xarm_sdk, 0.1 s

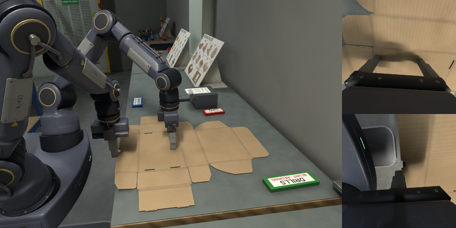R 290 -27 18, -1 0 -100, 100 1 -1, 0. L 489 50 15, 1 0 -100, 0 -100 0, 110. Base. Camera 432 -674 462, 7 90 -43, 99 -10 -3
right.set_servo_cartesian([289.8, -26.9, 18.4, -179.2, 0.2, 90.5])
right.set_gripper_position(0)
left.set_servo_cartesian([488.5, 49.7, 14.8, 180.0, -0.5, 0.2])
left.set_gripper_position(847)
base.move(0.0, 0.0, 0.0)

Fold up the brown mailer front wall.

right.set_servo_cartesian([301.2, -26.1, 39.3, -180.2, -0.2, 90.5])
left.set_servo_cartesian([485.1, 50.1, -1.3, 180.1, 0.3, 0.0])
left.set_gripper_position(850)
base.move(0.2, 0.2, 0.0)
